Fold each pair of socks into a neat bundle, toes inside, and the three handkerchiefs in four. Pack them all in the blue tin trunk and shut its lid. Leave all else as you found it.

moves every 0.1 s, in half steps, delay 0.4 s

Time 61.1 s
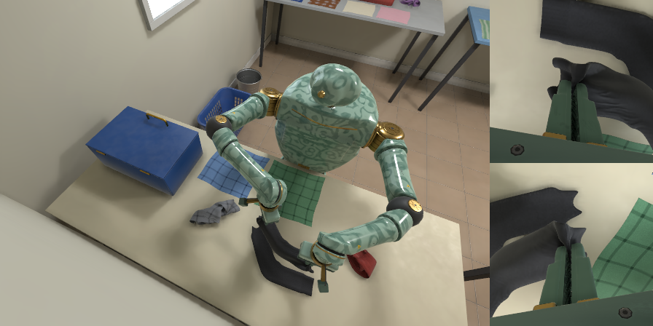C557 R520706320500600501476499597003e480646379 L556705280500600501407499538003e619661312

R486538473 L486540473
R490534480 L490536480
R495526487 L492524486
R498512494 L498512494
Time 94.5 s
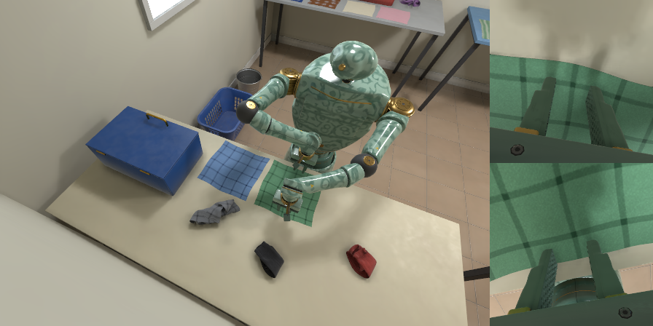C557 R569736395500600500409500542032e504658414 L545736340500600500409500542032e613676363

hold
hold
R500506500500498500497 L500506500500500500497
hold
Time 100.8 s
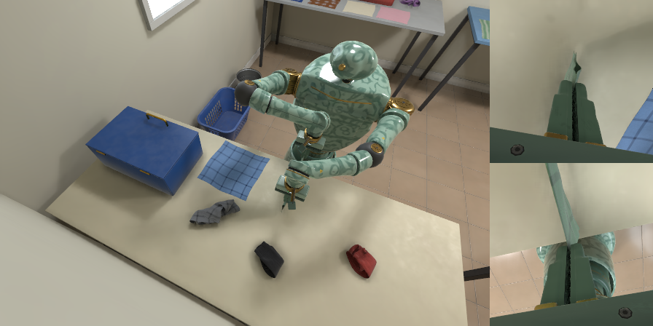C557 R569706395500600500409500542002e502639420 L544705340500600500409500542002e612660364

hold
hold
hold
hold
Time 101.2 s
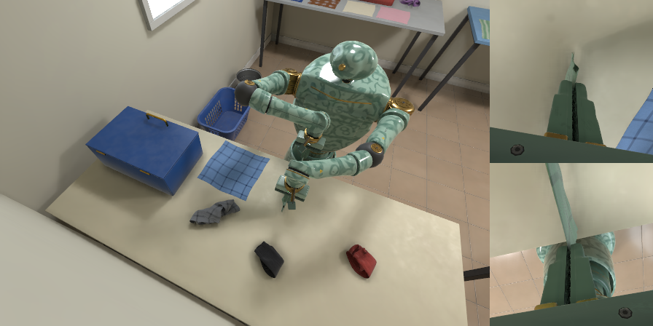C557 R569706395500600500409500542002e502639420 L544705340500600500409500542002e612660364

hold
hold
hold
hold
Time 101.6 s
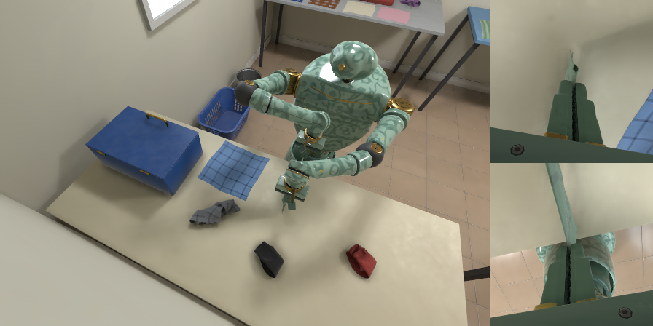C557 R569706395500600500409500542002e502639420 L544706340500600500409500542002e612660364

R509506498 L508504497
R518514494 L518512494
R526520488 L527520489
R532524485 L532526485
R533528487 L535528486501500502500
R532528485500502503500 L535528486
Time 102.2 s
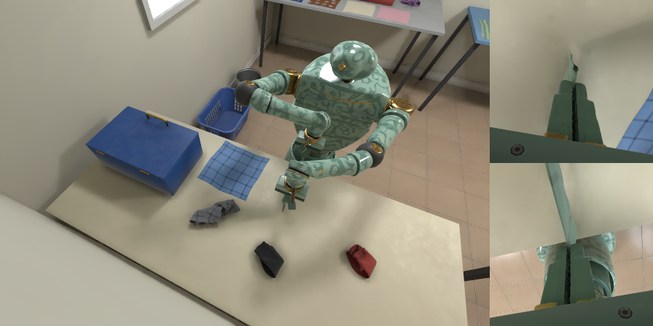C557 R569707395500600500409500542002e503639420 L545706339500600500409500542002e612660363

R533528484 L533528484501500502500
R535528486501500502500 L532528485502500503500
R533530487501498502500 L530528487
R532530485500500503500 L532528485500500503500
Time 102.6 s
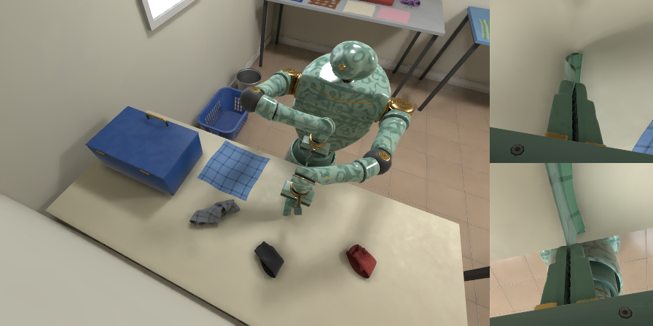C557 R576713391499600500409499542002e510643412 L552712336499600500409499542002e622665357

R532528485501500504500 L532528485501500504500
R530528487502500503500 L532530485502500506500
R530530487502500503500 L532530485502500506500
R530528487501500504500 L530530487501500504500
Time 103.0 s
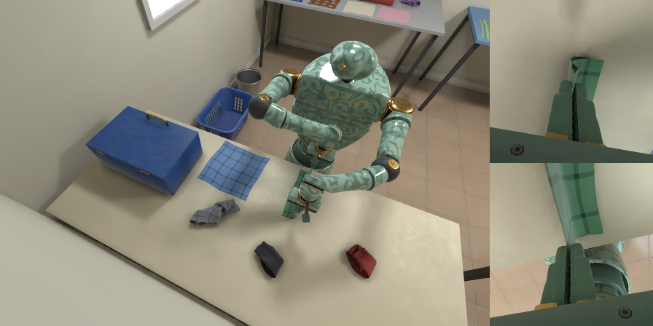C557 R583719388497600501409497542002e518646407 L558718333498600502409497542002e629669353

R533528487502500506500 L530528487502500506500
R530530487502500506500 L530528484
R532530485501500504500 L532528485504500505500e533514494
R530528487501500504500 L530528487
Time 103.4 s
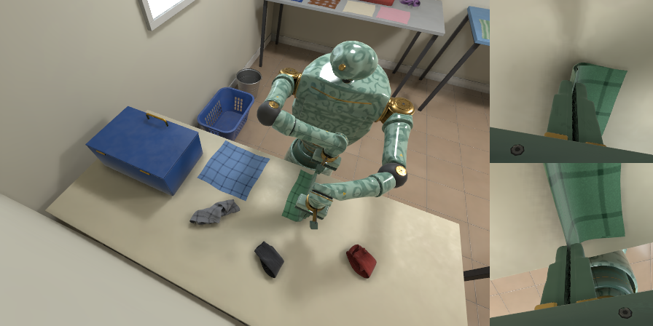C557 R589725385495600503409494542002e525649403 L564724330494600503410494542002e636673350

R533528487501500504500 L532528485501498504500
R532526485501500504500 L532528485501498504500
R524520489 L524520489501500504500
R518514494501500502500 L517514492
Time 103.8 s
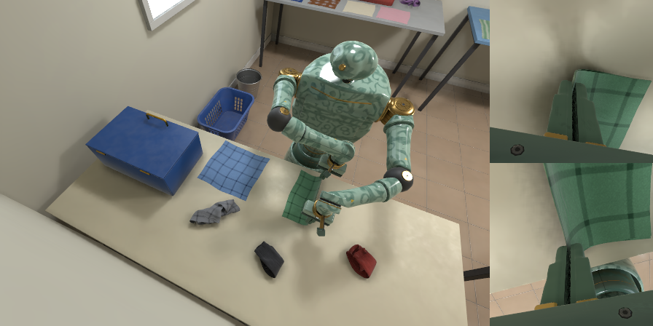C557 R595731382491599504410490542002e535653400 L571730327491599505410490542002e643677349

R509506498 L508506497501500502500
hold
hold
hold
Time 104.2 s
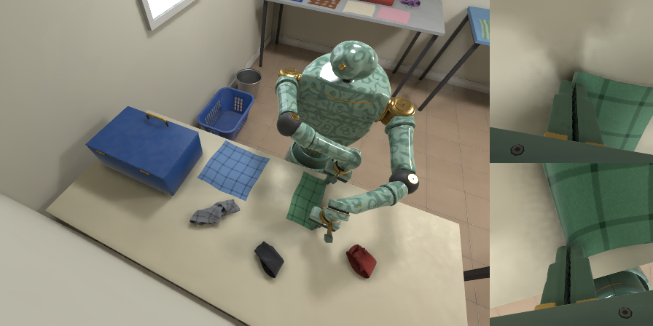C557 R602737379487599506410486542002e545657397 L577736323488599506410487542002e650681348

hold
R510498497500500500532 L510498497498500501532
R519496492 L518494494
R518484494 L518484494500500500500
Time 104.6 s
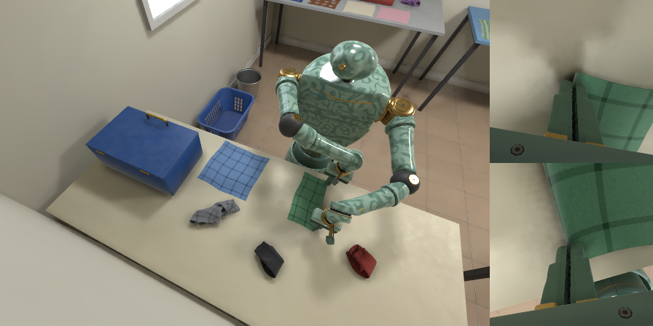C557 R602738378487599506410486542002e545658397 L578737323488599506410486542002e651682348

R507470499 L511470494
R498462501499504498500 L506462498500504500500
R496460501498510497500 L507460499498510501500
R490466503497520492500e464494503 L508466501497522502500
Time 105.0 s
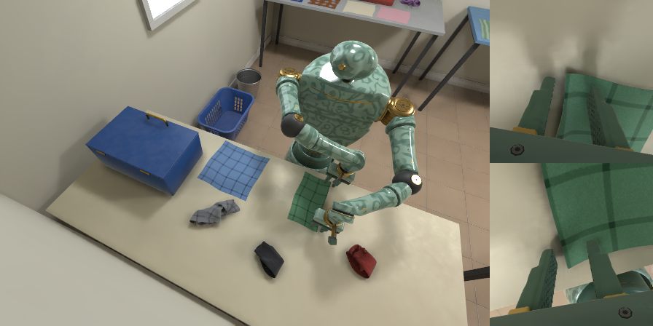C557 R605737377487599506410486541034e547658397 L580736322487599506410486542034e653682348

R478474507494530489500 L508474504497530502500
R464480513495534487500 L506480508495534504500
R455480514496536488500 L507480509495534504500
R447482516496536488500 L511482511495534504500
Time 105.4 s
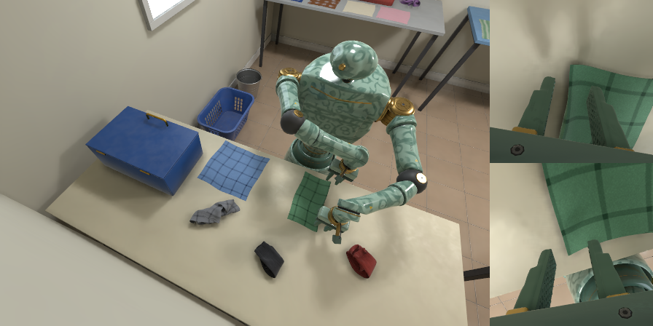C557 R605729377489599505412488546034e546654398 L582729322487599506413486546034e655678347

R441484516494534489500 L510486513495534504500
R440486514494534489500 L508488514495534504500
R443488514496534488500 L509488515497534502500
R447492513495534487500 L511492517497534502500
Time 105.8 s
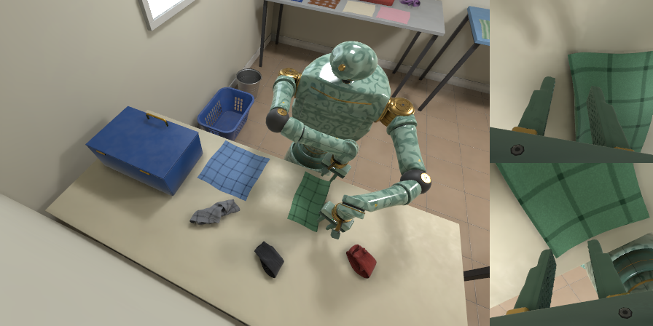C557 R595724380500600502428499569034e528654401 L584724323486599506429485569034e658677347

R455494510496534488500 L509496518497534505500
R462496504499536488500 L509496518497534505500
R470498501501536489500 L509498518495534504500
R472502497503534488500 L507500522495534504500
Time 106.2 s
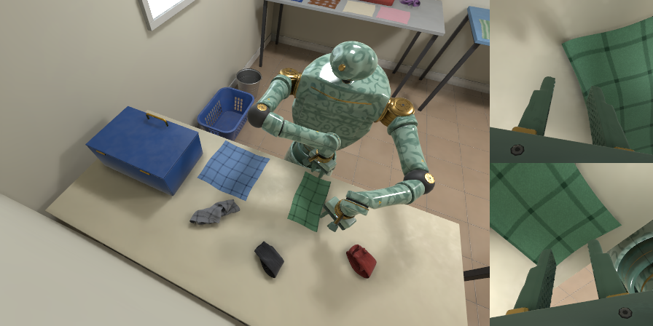C557 R583722383510599497448508585034e511655409 L586722326485599507449486585034e661678347

R471502489503534488500 L508500527494534505500
R472500484503534488500 L509500528494536505500
R474500480503534488500 L509500531495536504500
R477502477503534488500 L509502534495534504500
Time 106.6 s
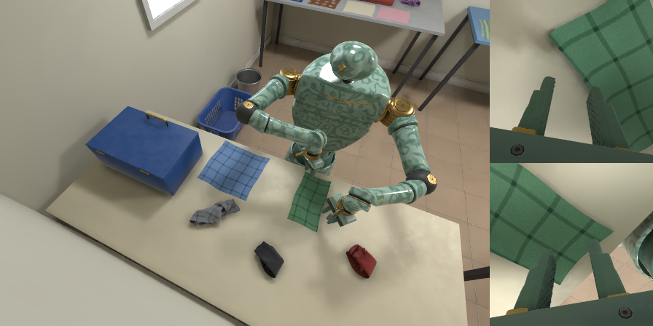C557 R577722383516599494469511595034e503658414 L587722329484598507469488594034e664679347

R479502473503536488500 L509502534495534504500
R485504471503534488500 L509502534494536505500
R488506469503534488500 L507504538495536506500
R495512464504532489500 L504512540495532504500
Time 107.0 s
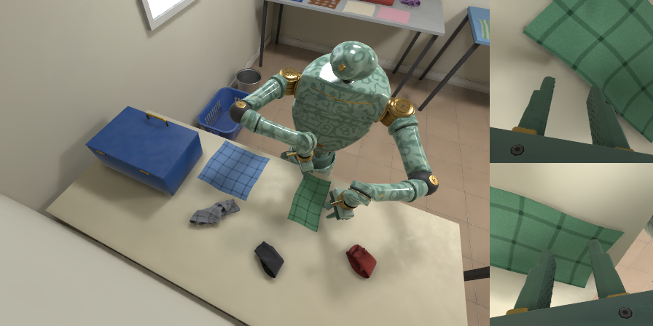C557 R570722379524597491498510599034e495664421 L589722336482598508498492600034e668682348

R498520458506532488500 L500518543495532504500
R503532452506530488500 L491532547494532502500
R505540451504528489500 L488540547494528502500
R504528469503518495500 L492528532498518501500
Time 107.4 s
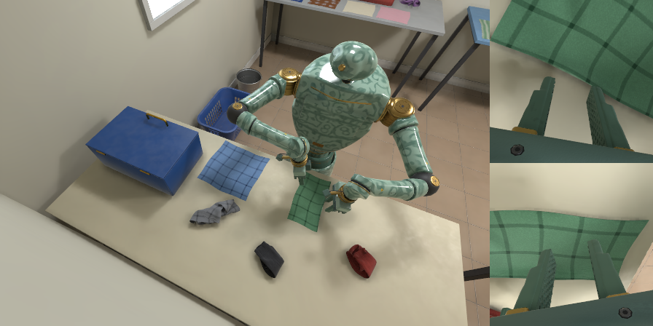C557 R567723373529595487521507598034e493667423 L591723343481598508521496598034e670684348

hold
R500498500
hold
R500500500
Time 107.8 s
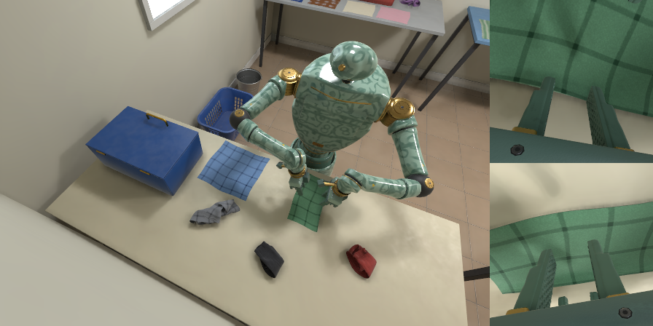C557 R568731363534593485542499591034e497675421 L589731352481598509542500591034e670691350

R503504500499500498500 L500504500
R504510502498500497500 L497512500
R504518505498500497500 L497518500500500503500
R504522505498500497500 L496522498501500504500e501526512
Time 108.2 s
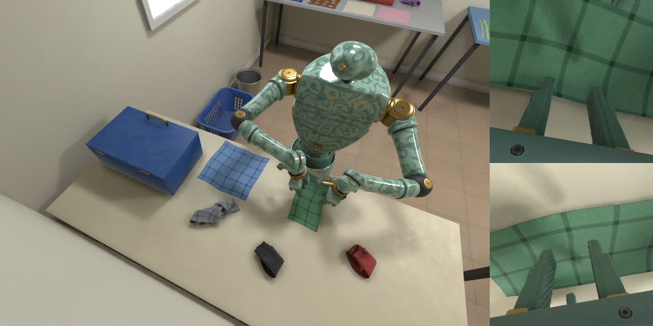C557 R568731362534593485542500591034e497675421 L589731353481598509542500591034e670691350

R505524503499500496500 L496524498
R505522503499500496500 L494524499501500502500
R504520502498500497500 L496520498501500502500
R504512502 L499512498500500503500
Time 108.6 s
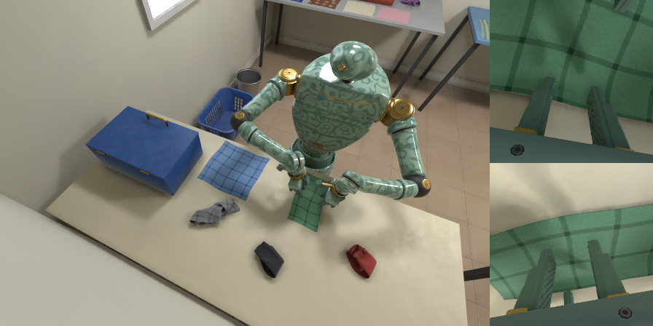C557 R568734363535592483542500591034e497677421 L589734352480598509542500591034e670693351

R502506503499500498500 L500506500
R501504502
hold
hold
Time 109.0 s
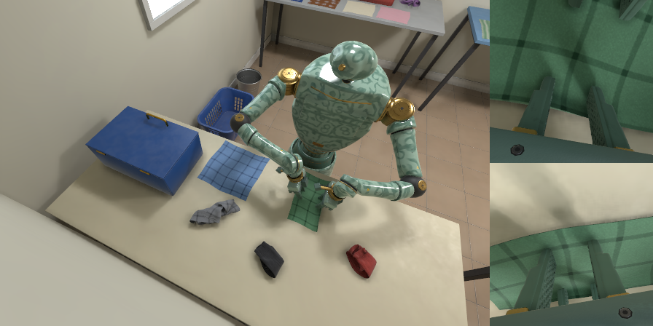C557 R569738363538591482542500591034e496681422 L587738352479597510542500591034e670697353

R500504500500500500497 L500504500502498499497
hold
R500504500501500502497 L501504502500500500497
hold
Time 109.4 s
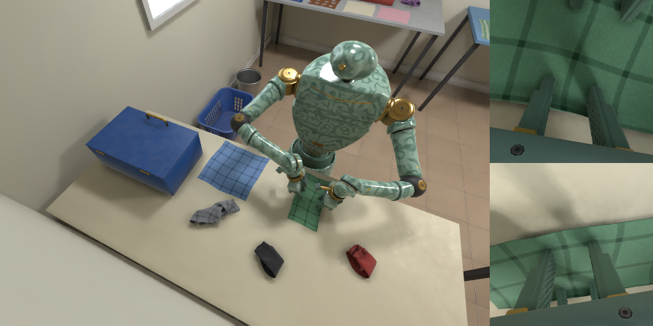C557 R570738363538591482542500591034e496682423 L587738352478597510543500590034e670698353

R500504500500500500497 L501504502500500500497
L500504500502500499500
R500504500500500500497 L500504500502500499497
hold
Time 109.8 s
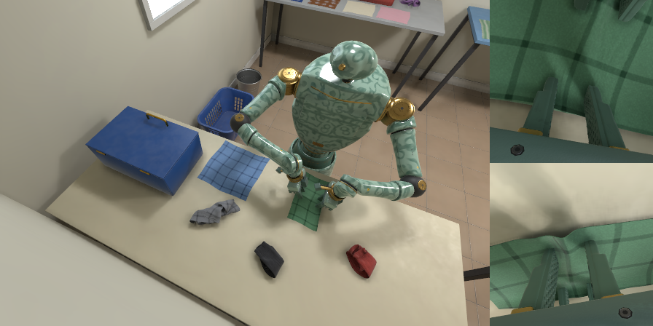C557 R570738363538591482542500591029e496682423 L587738352478597510542501591028e670698353

R500504500501500502497 L501504502500500500497
hold
R501504502500500500497 L501504502502500499497
hold
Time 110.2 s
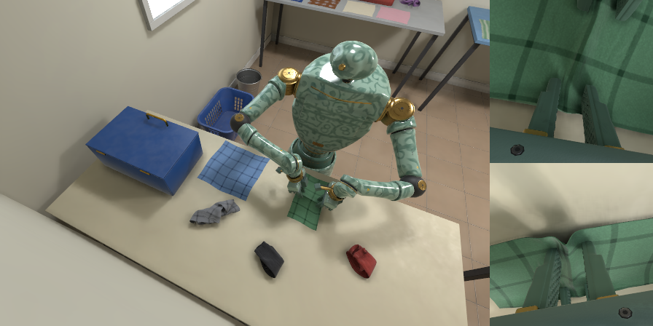C557 R570738363539590482542500591023e496682423 L587738352478597510542500591023e670698353

R500504503500500500497 L501504502500500500497
hold
R500504500501500502497 L501504502502500499497
hold
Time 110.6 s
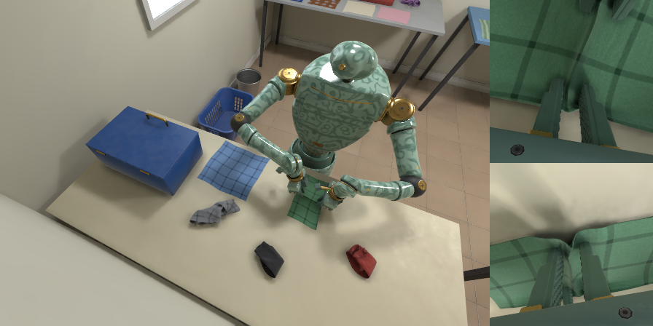C557 R570738363539590482542500591018e496682423 L587738352478597510542500591018e670698353

R500504500501500502497 L501504502500500500497
hold
R498504501500500500497 L501504502500500500497
hold
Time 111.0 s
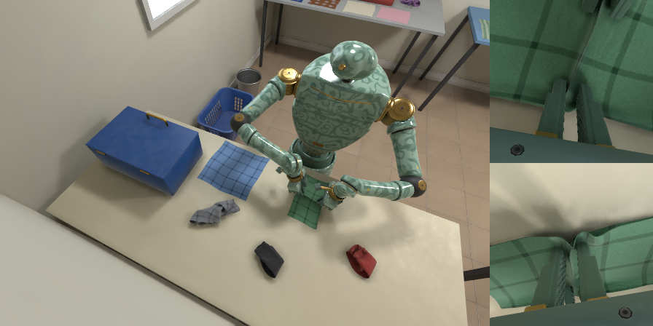C557 R570738363539591482542500591013e496682423 L587738352478597510542500591013e670698353

R500504500500500500497 L500504500502500499497
hold
hold
hold
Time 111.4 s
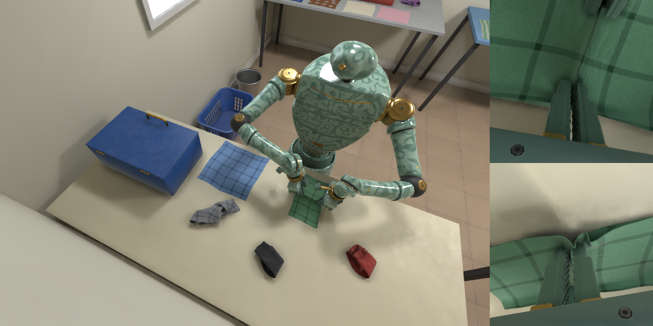C557 R569738363539590482542500591007e496682423 L587738352478597510542501591004e670698353

hold
L501504502500500500508
hold
hold
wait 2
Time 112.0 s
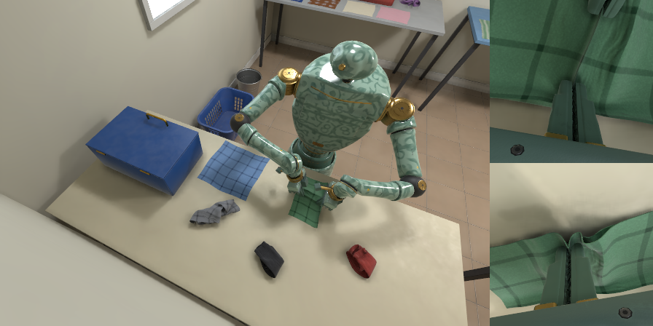C557 R570738363539590482542500591003e496682423 L587738352478597510543500591002e670698353

R500504503501500502535 L502502499502498499536
hold
R500502500 L500502500500500500500
hold
hold
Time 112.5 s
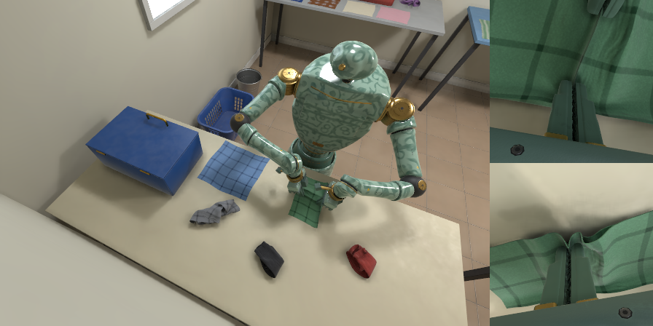C557 R570738363539590482542500591004e496682423 L587738352478597510542500591016e670698353

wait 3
R501492502 L501492502
R501484502 L501484502
R501476502 L500476500
R501478502 L501478502
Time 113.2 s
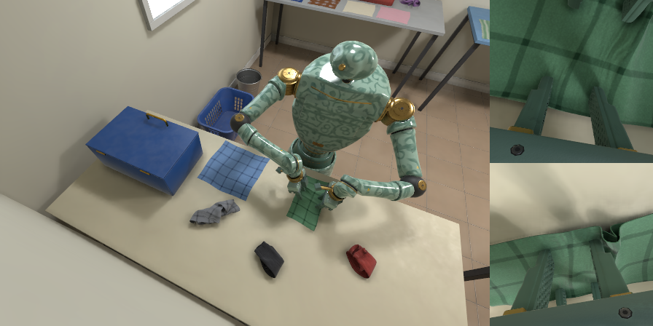C557 R569738363538591482542500591037e496682423 L587738352478597510542500591038e670698353

R500486500 L501484502
hold
hold
L500500500
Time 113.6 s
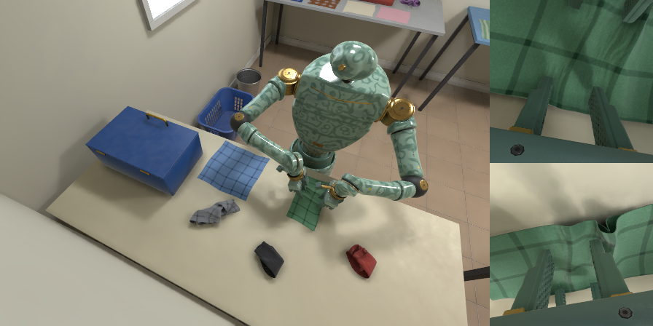C557 R570735363538591482542500591038e496680423 L587735352478597510542500591038e670696352

R501498502500500500540 L500500500500500500540
R501498502500500500540 L500500500500500500540
R501498502500500500528 L500498500500500500534
hold
hold
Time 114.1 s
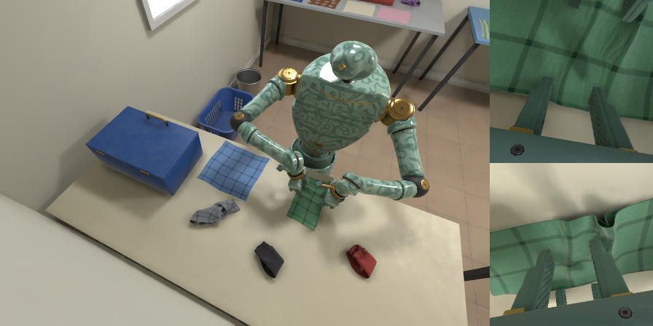C557 R569734363538591482542500591038e496679422 L587734352478597510542500591038e670695352

hold
hold
R500498500 L501498502
hold
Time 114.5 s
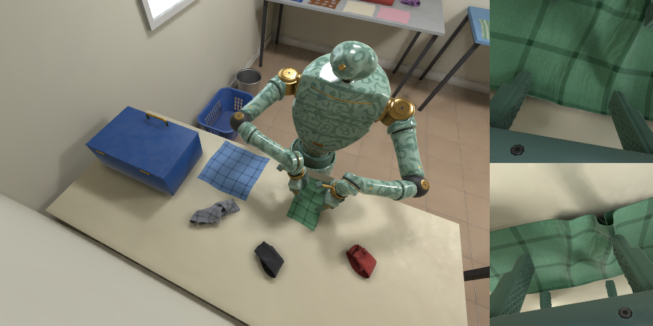C557 R570734363538591482542500591080e496679422 L587733352478597510542500591080e670694352

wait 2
R505492509496500501500
R506486518492500503500
R510484525491500505500
R512490529489500506500
R512502526487498505500
R511514524487498505500
R507522515492500503500
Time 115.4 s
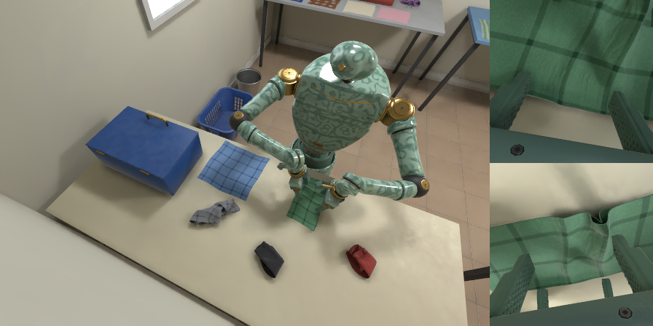C557 R570732365537591479542504591080e495678424 L587733352478597510542500591080e670694352

R502526506
R500522500
R501514502
R505506506
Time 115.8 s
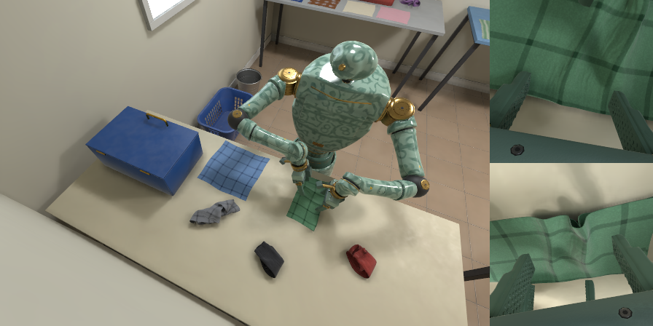C557 R573733371533590471541513590080e494679425 L587734352478597510542500591080e670694352

R507504512498500501500
R511504517
R512504521
R512504521
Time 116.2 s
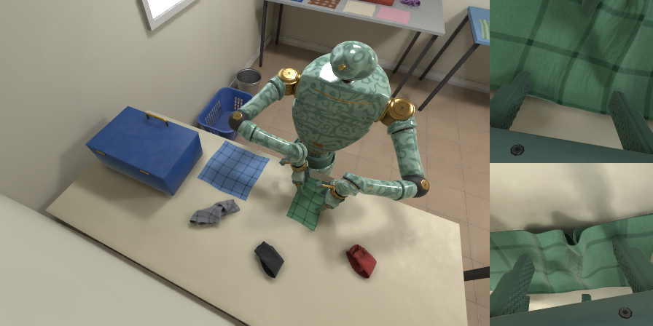C557 R573737371533590471542513590080e494681425 L587734352478597510542500591080e670694352

R510504520
R507498515
R505492509
R501480504500500500500
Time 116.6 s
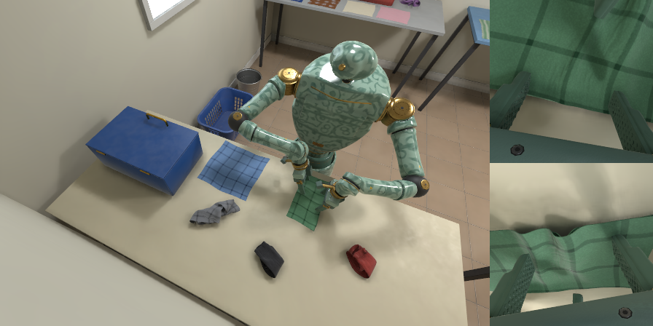C557 R575737374533590471542514590080e494681425 L587734352478597510542500591080e670694352

R500470503502500499500
R494476492508500497500
R488486479511500494500
R482494464513500495500
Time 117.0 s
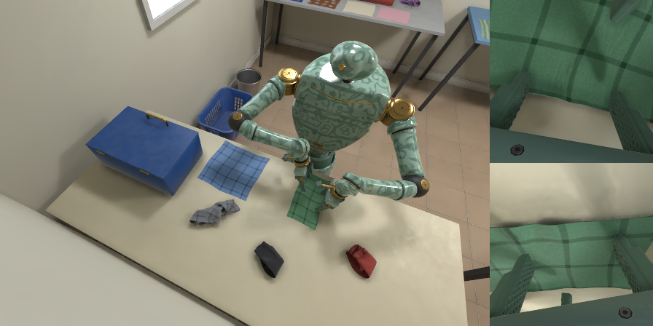C557 R576736377533590471542514590080e494680425 L587734352478597511542500591080e670694352

R476496453513500495500
R480496455509500495500
R485498464506500498500
R491498482
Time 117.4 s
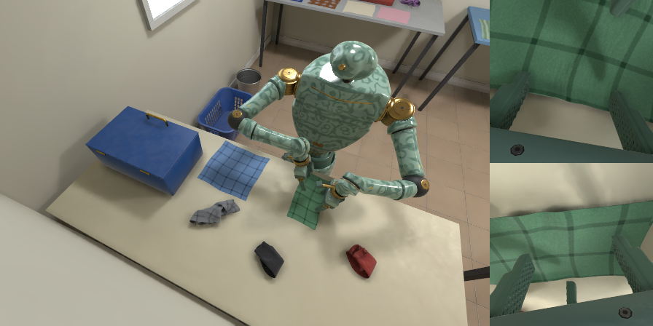C557 R575732374536590476542507590080e494678425 L587734352478597510542500591080e670694352

R495498494502500499500
R500498500
hold
R501500502498500501494 L501500502500500500494
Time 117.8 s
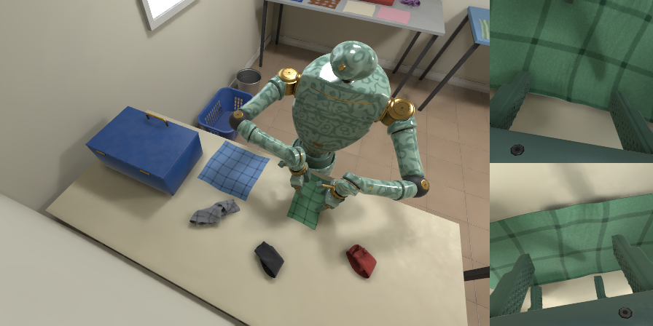C557 R570731365538591482542500591080e495678423 L587734352478597510542500591080e670694352

R501504502 L500502503
R500508503 L500504503500500500494
R500514503500500500494 L500508503
R500516503 L498512504500500500494
